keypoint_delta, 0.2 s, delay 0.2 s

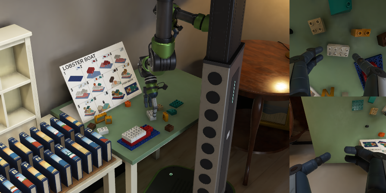R 138 971 2169, 0 100 0, -64 0 -77, 30, tips 0 -24 130, 12 23 131, -12 23 131. L 40 1181 1847, 0 100 0, 30 0 -95, 74, tips 0 46 145, 12 -45 147, -12 -45 147. Base. Camera 1967, 0 51 86, 100 -1 0

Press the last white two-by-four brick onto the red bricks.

R500500500503500504497500497t500500500i500500500m500500500 L499523500500499504502500495t500500500i500500500m500500500 B500500500
